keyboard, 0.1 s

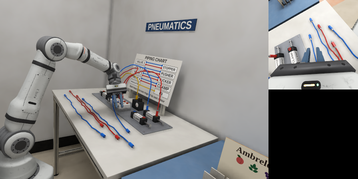R -47 316 893, 29 78 -56, -95 17 -25, 20. Base. Camera 1240, 3 24 97, 99 -11 0

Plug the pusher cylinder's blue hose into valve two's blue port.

> d9 f8 s12 k3 q3 j1
